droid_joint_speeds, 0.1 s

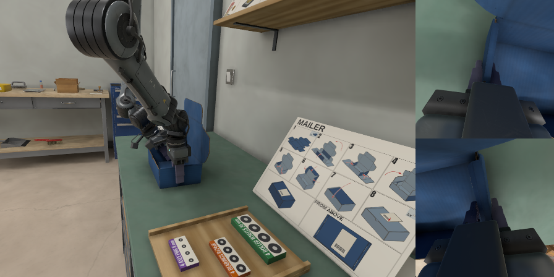R joints -15 16 -52 80 9 -54 41, 164 -81 31, 8 2 -100, 8 -100 -2, 27. L joints 0 23 -98 69 50 -41 65, 164 136 26, 54 4 -84, 7 -100 0, 13. Torso joints 759. Base. Camera 5 -790 395, 33 90 -29, 94 -33 6

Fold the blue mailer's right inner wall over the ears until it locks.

[0.00, 0.17, -0.42, 0.00, 0.73, 0.57, -0.11, 0.91, 0.00, 0.00, 0.00, 0.00, 0.00, 0.00, 0.00, 0.96, -0.001, 0.000, 0.000, 0.00]
